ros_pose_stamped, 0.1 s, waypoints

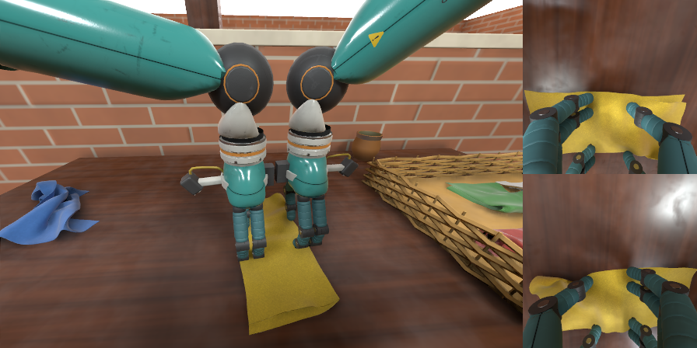R 436 -67 22, 0 0 -100, -98 -19 0, 47, tips 0 -32 146, 12 31 147, -12 31 147. L 415 25 22, 0 1 -100, 98 19 1, 46, tips 0 32 145, 12 -31 146, -12 -31 146. Base. Head 0 29. Camera 199 0 261, 88 0 -48, 0 -100 0
right_pose: {position: {x: 0.4365, y: -0.0669, z: 0.0219}, orientation: {x: 0.772, y: -0.636, z: -0.002, w: 0.001}}
right_gripper: {position: 0.0466}
right_thumb: {thumb_x: 0.0000, thumb_y: -0.0324, thumb_z: 0.1458}
right_index: {index_x: 0.0115, index_y: 0.0313, index_z: 0.1469}
right_middle: {middle_x: -0.0115, middle_y: 0.0313, middle_z: 0.1467}
left_pose: {position: {x: 0.4148, y: 0.0246, z: 0.0218}, orientation: {x: -0.636, y: -0.771, z: -0.004, w: 0.001}}
left_gripper: {position: 0.0456}
left_thumb: {thumb_x: 0.0000, thumb_y: 0.0318, thumb_z: 0.1451}
left_index: {index_x: 0.0115, index_y: -0.0308, index_z: 0.1462}
left_middle: {middle_x: -0.0115, middle_y: -0.0311, middle_z: 0.1464}
base: {forward: 0.0000, left: 0.0000, turn_left: 0.000}
head: {pan: -0.001, tilt: 0.500}

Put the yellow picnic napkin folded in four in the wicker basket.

right_pose: {position: {x: 0.4365, y: -0.0669, z: 0.0179}, orientation: {x: 0.773, y: -0.634, z: -0.005, w: 0.004}}
right_gripper: {position: 0.0470}
right_thumb: {thumb_x: 0.0000, thumb_y: -0.0320, thumb_z: 0.1458}
right_index: {index_x: 0.0115, index_y: 0.0322, index_z: 0.1469}
right_middle: {middle_x: -0.0115, middle_y: 0.0322, middle_z: 0.1467}
left_pose: {position: {x: 0.4149, y: 0.0246, z: 0.0168}, orientation: {x: -0.636, y: -0.771, z: 0.002, w: 0.001}}
left_gripper: {position: 0.0461}
left_thumb: {thumb_x: 0.0000, thumb_y: 0.0314, thumb_z: 0.1453}
left_index: {index_x: 0.0115, index_y: -0.0296, index_z: 0.1461}
left_middle: {middle_x: -0.0115, middle_y: -0.0309, middle_z: 0.1465}
base: {forward: -0.0001, left: 0.0002, turn_left: 0.000}
head: {pan: -0.001, tilt: 0.494}
